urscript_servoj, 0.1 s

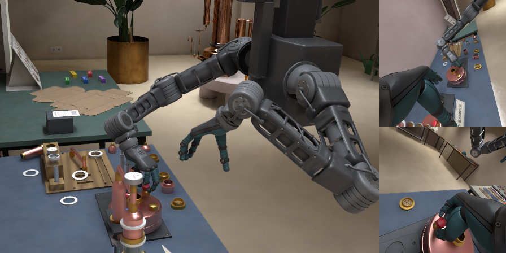R joints 57 23 -71 79 95 -81 -81, 469 -16 108, 0 0 -100, -62 78 0, 29, tips 15 24 124, 24 69 125, 7 69 125, -10 40 66. L joints 4 57 16 131 89 -91 -18, 390 299 332, 0 0 -100, -58 82 0, 96, tips 15 12 123, 21 -106 124, 4 -106 125, -13 -107 122. Torso joints 347. Base. Camera 839 1359 851, -33 -88 -35, -94 33 5
servoj([0.9887, 0.3940, -1.2409, 1.3715, 1.6660, -1.4102, -1.4058]) # right
rq_move(177) # right
set_thumb([0.015, 0.024, 0.124]) # right
set_index([0.024, 0.069, 0.125]) # right
set_middle([0.007, 0.069, 0.125]) # right
set_ring([-0.010, 0.040, 0.066]) # right
servoj([0.0751, 1.0029, 0.2832, 2.2874, 1.5475, -1.5809, -0.3071]) # left
rq_move(0) # left
set_thumb([0.015, 0.012, 0.123]) # left
set_index([0.021, -0.106, 0.124]) # left
set_middle([0.004, -0.106, 0.125]) # left
set_ring([-0.013, -0.107, 0.122]) # left
set_torso([0.347])
set_base([0.000, 0.000, 0.0000])

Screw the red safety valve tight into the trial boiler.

servoj([1.0853, 0.2529, -1.3368, 1.1760, 1.7223, -1.6368, -1.8117]) # right
rq_move(182) # right
set_thumb([0.015, 0.026, 0.124]) # right
set_index([0.024, 0.067, 0.125]) # right
set_middle([0.007, 0.066, 0.125]) # right
